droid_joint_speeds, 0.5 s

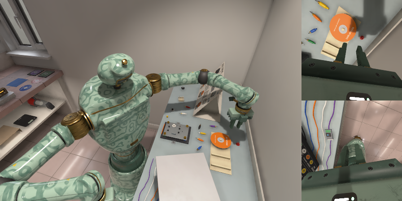R joints 111 73 -98 129 -121 108 51, 389 -309 134, 0 1 -100, -50 -86 0, 18. L joints 102 60 -84 80 131 -120 19, 543 431 160, -1 0 -100, 66 75 -1, 28. Torso joints 269. Base. Camera 700 -294 857, -60 49 -63, 67 74 -5

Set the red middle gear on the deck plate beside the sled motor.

[0.00, 0.00, 0.00, 0.00, 0.00, 0.00, 0.00, 0.83, -0.27, -0.26, -0.07, -0.65, -0.33, 0.51, 0.58, 0.75, 0.000, 0.000, 0.000, 0.000]
